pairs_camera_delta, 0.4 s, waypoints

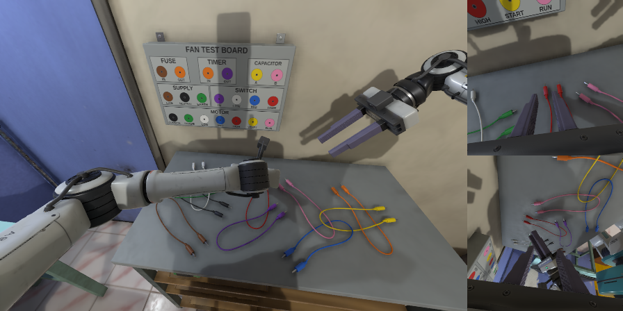R 262 -29 469, -70 58 42, 12 67 -73, 49. L 75 68 602, 14 10 99, 98 13 -15, 31. Base. Head 0 40. Camera 504, 0 -77 -64

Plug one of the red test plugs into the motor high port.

R: position x=+2 y=+0 z=+8 rotation rx=-3.1 ry=+1.2 rz=+1.3 | L: position x=+0 y=-1 z=-1 rotation rx=+0.3 ry=+0.2 rz=-0.2 | base forward=+0 left=+0 turn_left=+0.0
